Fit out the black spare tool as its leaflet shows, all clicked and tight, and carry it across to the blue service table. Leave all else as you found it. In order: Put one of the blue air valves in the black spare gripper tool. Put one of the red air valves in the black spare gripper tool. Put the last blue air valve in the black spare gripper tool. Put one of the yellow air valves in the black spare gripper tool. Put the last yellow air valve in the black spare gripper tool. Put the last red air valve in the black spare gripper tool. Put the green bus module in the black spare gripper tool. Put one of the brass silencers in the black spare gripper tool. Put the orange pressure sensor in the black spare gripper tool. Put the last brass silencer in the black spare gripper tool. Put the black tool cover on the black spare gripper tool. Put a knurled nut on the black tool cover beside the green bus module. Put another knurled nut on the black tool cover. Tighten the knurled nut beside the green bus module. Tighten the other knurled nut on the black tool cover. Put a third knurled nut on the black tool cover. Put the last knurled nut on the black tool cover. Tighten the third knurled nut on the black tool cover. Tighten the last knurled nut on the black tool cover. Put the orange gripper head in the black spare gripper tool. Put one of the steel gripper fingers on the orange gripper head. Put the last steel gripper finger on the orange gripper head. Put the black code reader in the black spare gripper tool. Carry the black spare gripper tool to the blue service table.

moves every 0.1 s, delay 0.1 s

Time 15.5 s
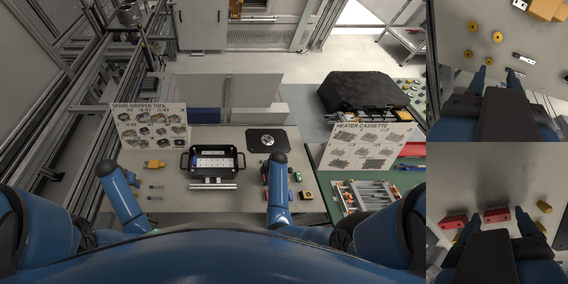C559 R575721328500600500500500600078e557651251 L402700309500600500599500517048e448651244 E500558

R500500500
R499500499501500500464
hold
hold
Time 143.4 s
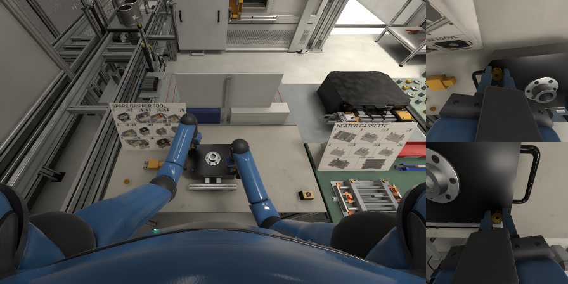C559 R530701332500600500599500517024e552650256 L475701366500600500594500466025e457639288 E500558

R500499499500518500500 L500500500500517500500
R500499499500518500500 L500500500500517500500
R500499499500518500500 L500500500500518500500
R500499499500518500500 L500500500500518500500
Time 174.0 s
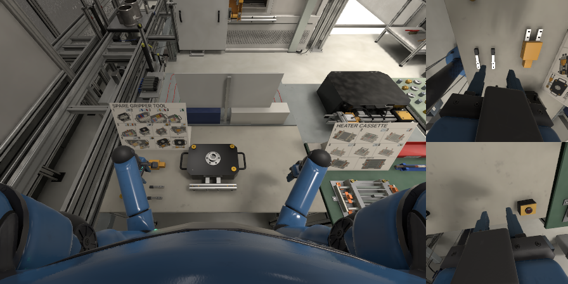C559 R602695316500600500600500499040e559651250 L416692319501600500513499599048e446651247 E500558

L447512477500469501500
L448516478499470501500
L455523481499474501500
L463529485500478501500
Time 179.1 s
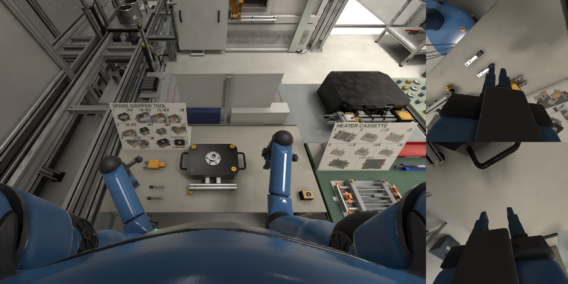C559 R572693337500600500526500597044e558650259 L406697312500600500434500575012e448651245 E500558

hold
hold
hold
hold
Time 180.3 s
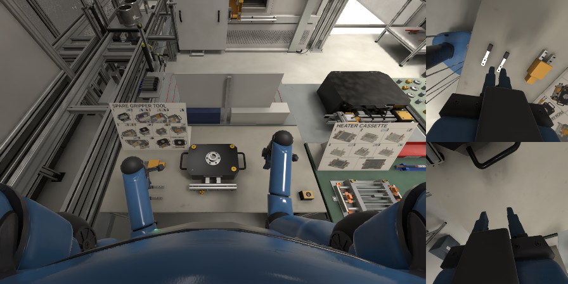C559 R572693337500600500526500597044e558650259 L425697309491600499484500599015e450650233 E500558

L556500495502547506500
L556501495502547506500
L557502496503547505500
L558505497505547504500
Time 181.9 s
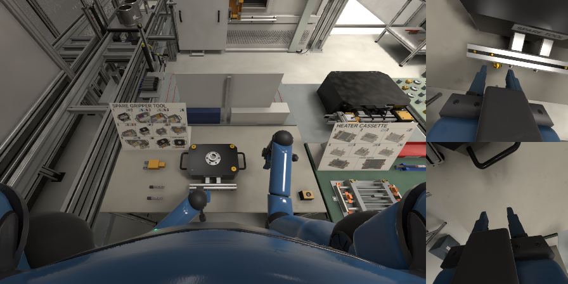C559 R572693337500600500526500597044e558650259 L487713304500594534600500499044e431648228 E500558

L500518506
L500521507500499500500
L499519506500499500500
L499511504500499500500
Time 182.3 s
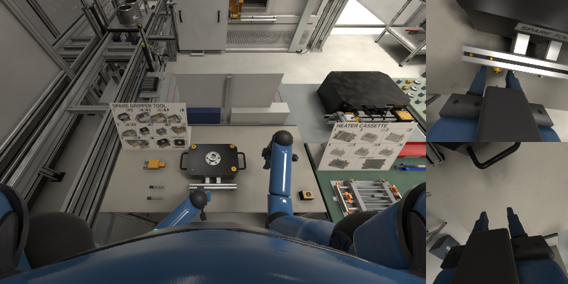C559 R572693337500600500526500597044e558650259 L487720306500594534600500500044e433649230 E500558

hold
hold
L500499499500500500468
hold
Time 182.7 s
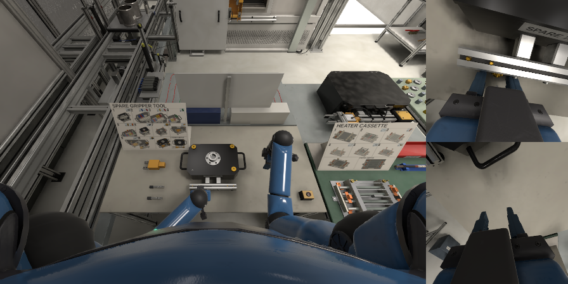C559 R572693337500600500526500597044e558650259 L487723307499594534600500501044e434649230 E500558

L500500500
hold
hold
hold
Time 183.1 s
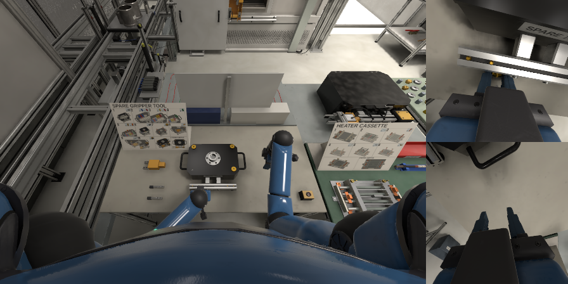C559 R572693337500600500526500597044e558650259 L487723307499594534600500501025e434649230 E500558

hold
hold
L499495491
L497491483500498500500
L492492483500490500500
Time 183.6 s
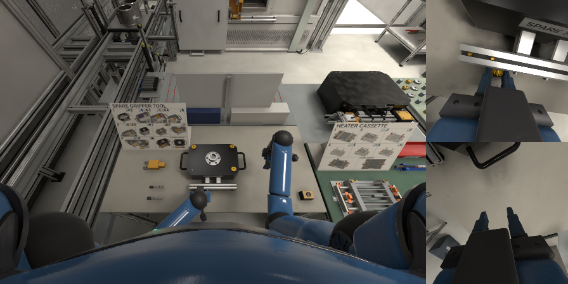C559 R572693337500600500526500597044e558650259 L486721304499594534600500502025e433649229 E500558

L487495487500480500500
L484497491500471500500
L481499493500465500500
L480500494500463500500
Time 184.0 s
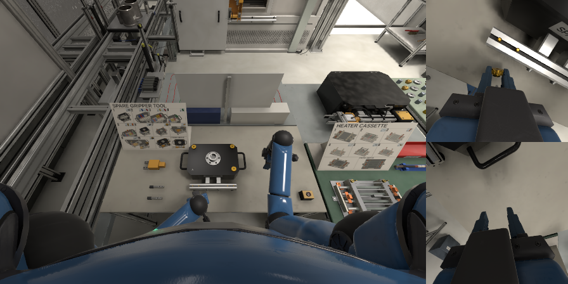C559 R572693337500600500526500597044e558650260 L481719299488594532593500536025e429648228 E500558

L479500494500462500500
L480499493500462500500
L481499493500464500500
L485501494500470500500
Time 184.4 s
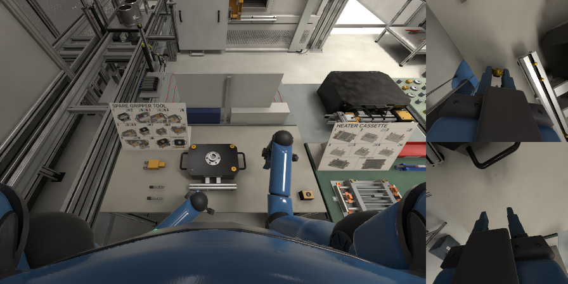C559 R572693337500600500526500597044e558650259 L471719296473594520559500581025e431648229 E500558

L490503495500478501500
L494506497500488501500
L497509499
L499507500
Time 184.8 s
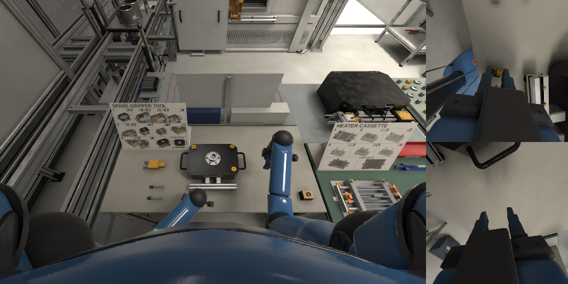C559 R572693337500600500526500597044e558650259 L467721295468594512534500594025e434649230 E500558

hold
hold
L500499500500500500513
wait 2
L500500500
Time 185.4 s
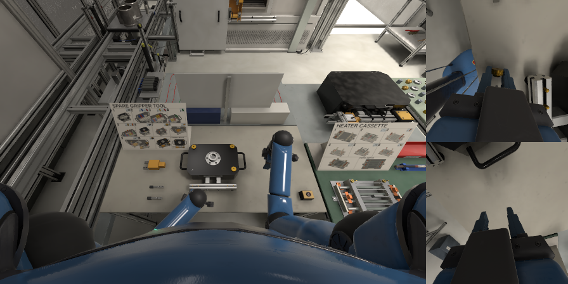C559 R572693337500600500526500597044e558650259 L467723295468594512534500594025e434649230 E500558

hold
hold
hold
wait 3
L500499500499500496504
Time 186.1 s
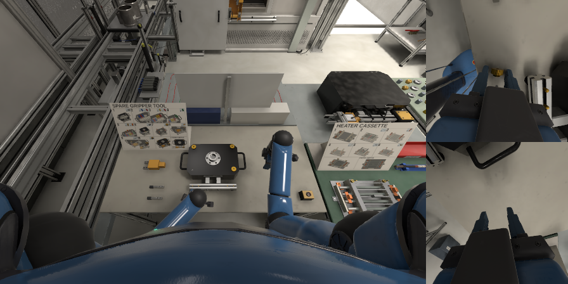C559 R572693337500600500526500597044e558650259 L467723295468594512534500594038e434649230 E500558

L500497500497500490500
L500497500494500483500
L499497499491500477500
L499498499490500473500
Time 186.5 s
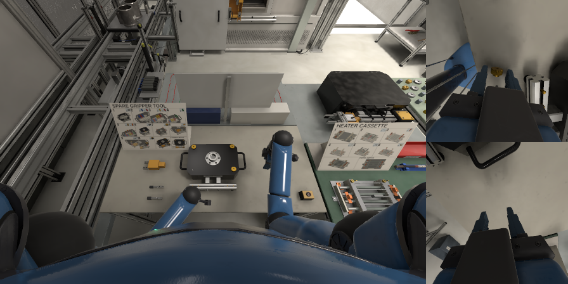C559 R572693337500600500526500597044e558650259 L467722295486599505534500594042e437648223 E500558

L499498500490500471500
L499499501489500469500
L499499501488500467500
L499499501489500468500
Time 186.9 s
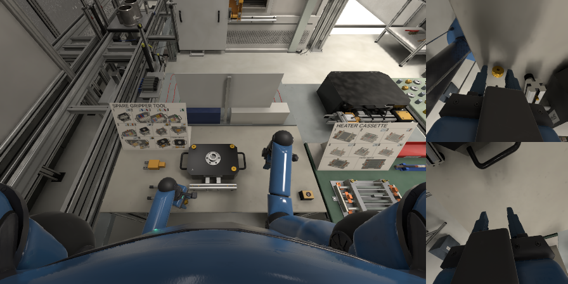C559 R572693337500600500526500597044e558650260 L467721295532594488534500594042e448649226 E500558

L499500501490500471500
L499501501492500477500
L499501500494500485500
L500501499497501492500
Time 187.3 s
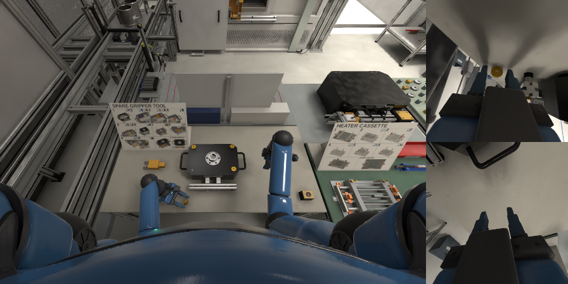C559 R572693337500600500526500597044e558650259 L466721295564574477534499594042e450651236 E500558

hold
L500500500500500500500
hold
hold
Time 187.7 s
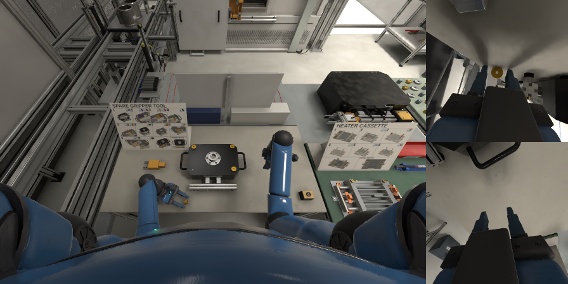C559 R572693337500600500526500597044e558650259 L466721295569568475535499594042e449651240 E500558

L500500500500500500470
hold
hold
hold
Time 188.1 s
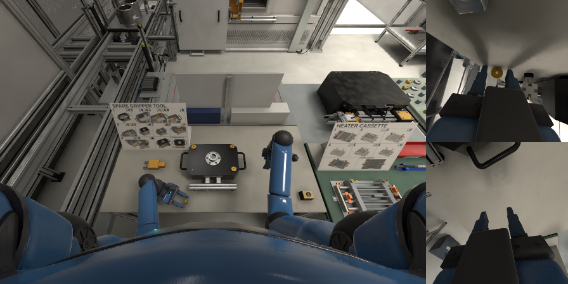C559 R572693337500600500526500597044e558650259 L466722295569568475535499594042e449651240 E500558

hold
hold
hold
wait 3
L500495500
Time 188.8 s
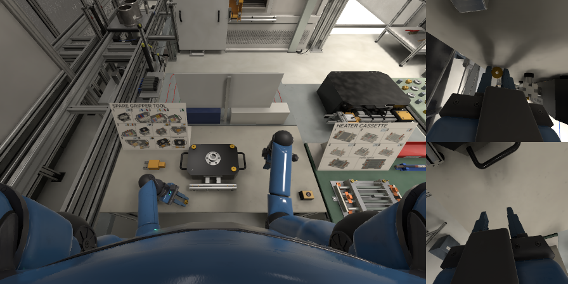C559 R572693337500600500526500597044e558650259 L466722295569568475535500594025e449651240 E500558

L500492500500500501500
L500491500501500504500
L500492500503500509500
L500496499506500516500
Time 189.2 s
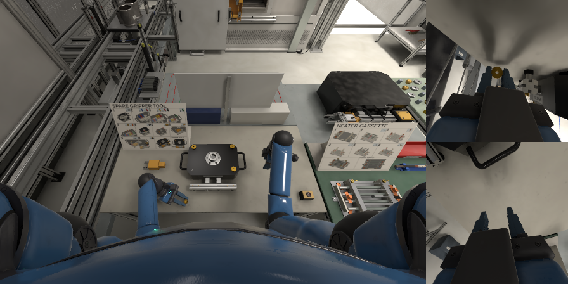C559 R572693337500600500526500597044e558650259 L466719295567570476535500594025e450651238 E500558

L500499499508500523500
L501501499510500529500
L500501500512500532500
L499500500512500532500
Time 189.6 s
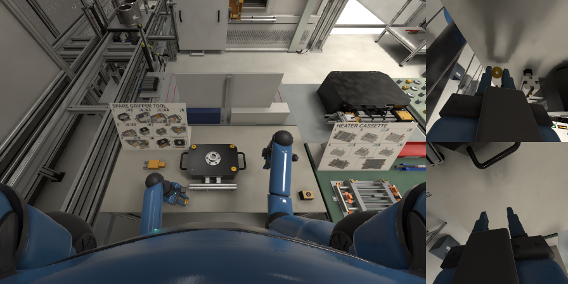C559 R572693337500600500526500597044e558650259 L466718295539591485535501594025e449649226 E500558

L499500500511500531500
L500500501511500530500
R500500501 L500501500511500530500
L500501500512500531500
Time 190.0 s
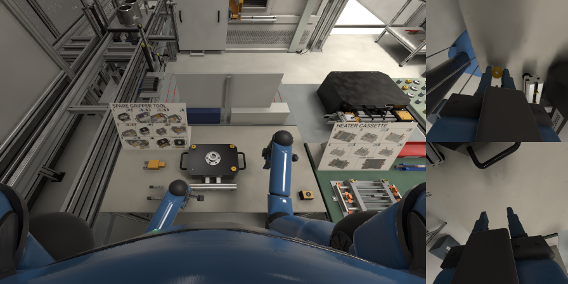C559 R572693337500600500526500597044e558650260 L466718295486599505535501594025e435648225 E500558

L501500501512500531500
L501499501510500529500
L501499500508500523500
L501499500505500515500
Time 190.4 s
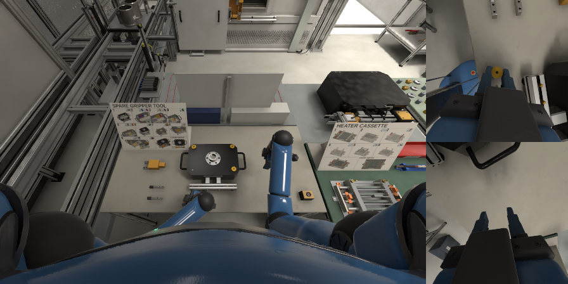C559 R572693337500600500526500597044e558650259 L466719295445581521535500594025e438650238 E500558

L500502500503500508500
L499506499501500503500
L499507499
L500506500
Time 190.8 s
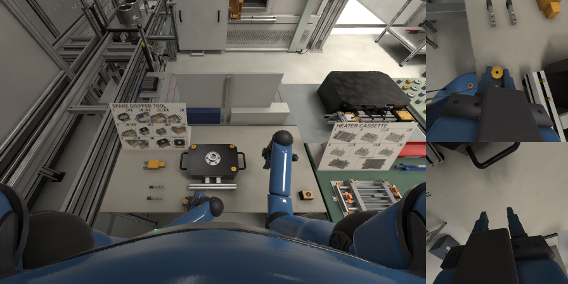C559 R572693337500600500526500597044e558650259 L466720295436573524535500594025e441651240 E500558

L500504500
hold
hold
hold
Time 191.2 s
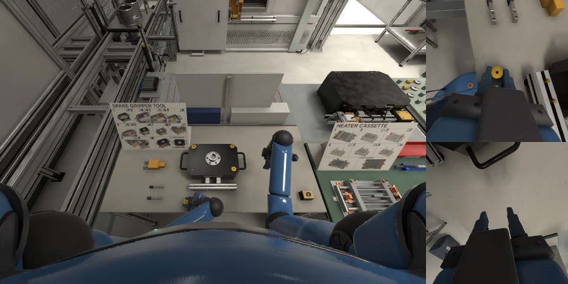C559 R572693337500600500526500597044e558650259 L466722295436573524535500594025e441651240 E500558

L500500500500500500523
hold
L500499500
hold
hold
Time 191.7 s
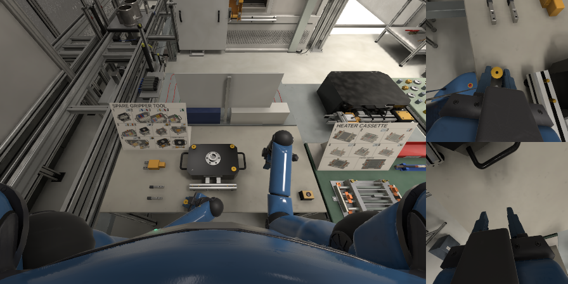C559 R572693337500600500526500597044e558650259 L466722295436573524535500594042e441651240 E500558

hold
hold
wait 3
L499491500
L499483500499500498500
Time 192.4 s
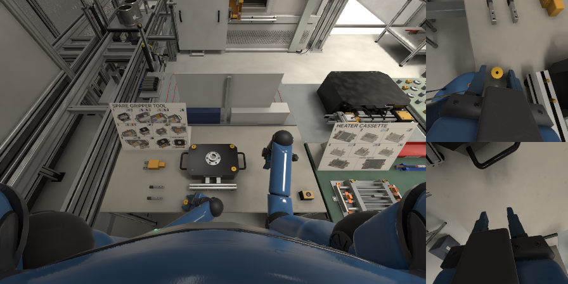C559 R572693337500600500526500597044e558650259 L466721295436573524535500594048e441651240 E500558

L499487500496500490500
L500495500493500481500
L500498499492500476500
L500498499491500475500
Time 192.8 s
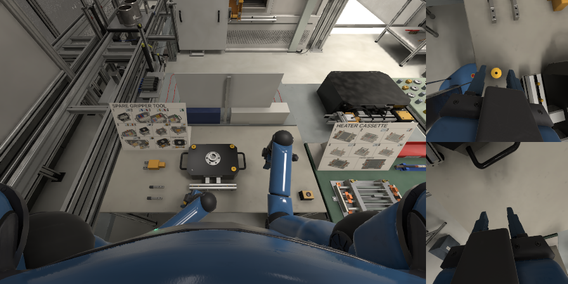C559 R572693337500600500526500597044e558650259 L466717295453586517535500594048e436650235 E500558

L500498500491500476500
L501497500492500476500
L501496500493500478500
L501496500494500483500
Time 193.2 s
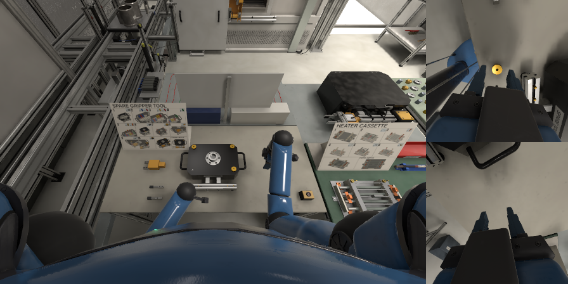C559 R572693337500600500526500597044e558650259 L466715295488599505535500594048e435648224 E500558

L500498500497500491500
L500500501499500497500
L500500500
hold
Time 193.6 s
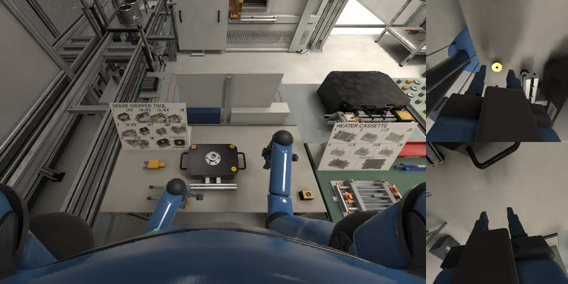C559 R572693337500600500526500597044e558650259 L466715295500600500535500594048e439647221 E500558

L500501500
L500509500
L500517500
L500520500
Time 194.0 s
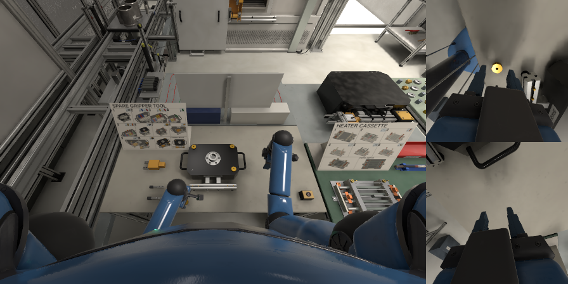C559 R572693337500600500526500597044e558650259 L466717295500600500535500594048e439647221 E500558

L500517500
L499510500
hold
L500500499
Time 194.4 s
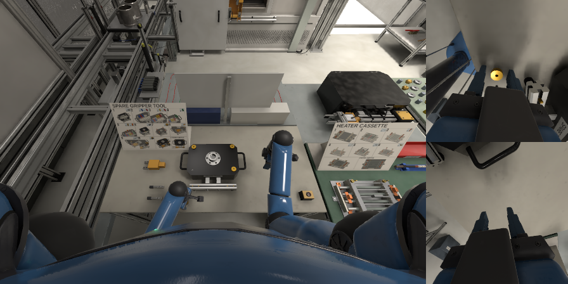C559 R572693337500600500526500597044e558650259 L466724295500600500535500594048e439648222 E500558

L500500499500500500464
hold
hold
hold
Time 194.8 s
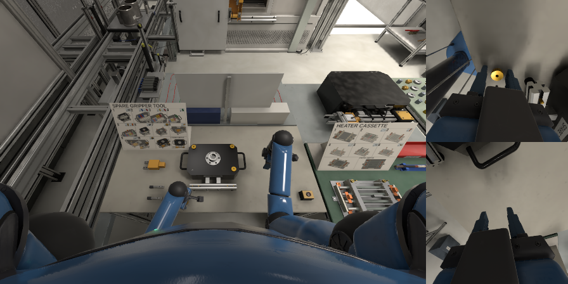C559 R572693337500600500526500597044e558650259 L466724295500600500535500594035e439648222 E500558

hold
hold
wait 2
R493499505500491500500 L501488500500499500500
R485499510500481500500 L501475502500498500500
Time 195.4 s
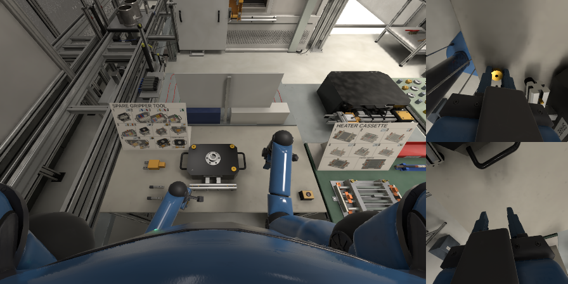C559 R571693337500600500524500597044e558650259 L466723295500600500535500594025e439648222 E500558

R478498515500473500500 L501465505500495500500
R473499518500468500500 L501459509500490500500
R468499522500461500500 L504456520500479500500
R464500525500455500500 L507459531499467500500
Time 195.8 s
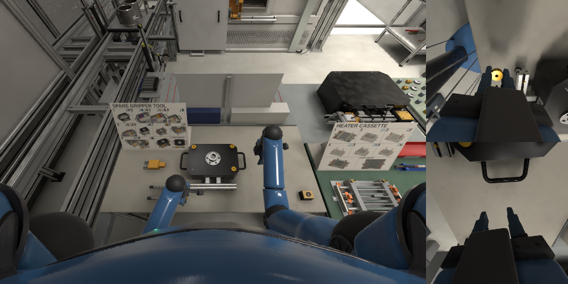C559 R561692344500600500480500598044e557649265 L467707298500600501522499597025e439648222 E500558

R462500528500453500500 L509471540499458500500
R462500528500452501500 L509485544500454500500
R464500525500455501500 L508494542500456500500
R468500522500460500500 L508498538500460500500
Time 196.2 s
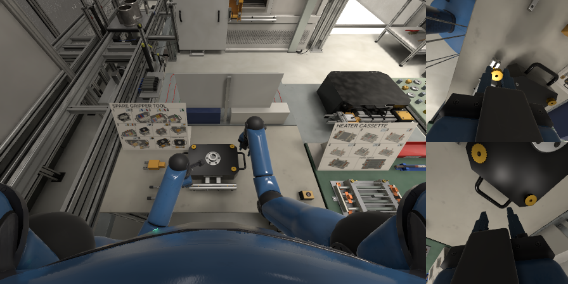C559 R544693356500600499420500560044e553645276 L471696315500600500460500592025e445651238 E500558

R472499518501466500500 L507499531501465500500
R477499515501471501500 L505500526501471500500
R482501512500477501500 L504500521501476500500
R486502510500482500500 L504500516500481500500
